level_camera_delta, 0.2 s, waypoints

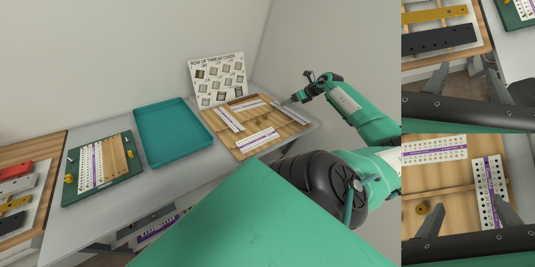R 514 445 678, -27 83 50, 89 1 47, 78. L -598 412 -33, -5 79 61, 100 0 8, 60. Base. Head -39 46. Camera 1345, 0 72 69, 100 0 0

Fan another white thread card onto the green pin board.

R535505516499496499500 L500501500500500500500 B500501500
